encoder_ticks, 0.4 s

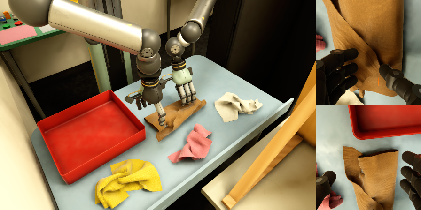R joints 69 26 -100 83 -67 -15 -33, 503 -127 112, -1 3 -100, -100 2 2, 95, tips 0 -57 145, 23 55 147, 0 55 147, -23 55 147. L joints 41 25 -80 90 -53 -58 115, 481 62 58, 34 0 -94, -91 24 -33, 30, tips 0 25 145, 23 -23 147, 0 -23 147, -23 -23 147. Torso joints 915. Base. Camera 974 -440 714, -58 41 -70, 60 80 -2
2835,2347,909,2997,1282,1880,1668,95,0,-57,145,23,55,147,0,55,147,-23,55,147,2519,2328,1136,3073,1444,1390,3352,30,0,25,145,23,-23,147,0,-23,147,-23,-23,147,915,0,0,2048

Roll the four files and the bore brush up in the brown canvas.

2835,2347,909,2998,1282,1879,1669,96,0,-57,145,23,55,147,0,55,147,-23,55,147,2527,2269,1225,2957,1270,1483,3390,30,0,25,145,23,-22,147,0,-22,146,-23,-22,147,915,0,0,2048
